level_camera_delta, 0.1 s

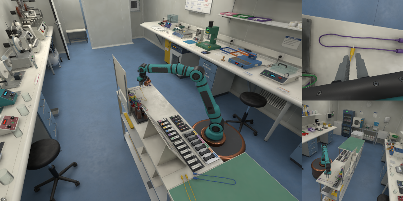R -120 919 1570, -16 98 15, 69 0 72, 16. Camera 981, 0 59 81, 100 1 0

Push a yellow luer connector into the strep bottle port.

R497511500500528500500
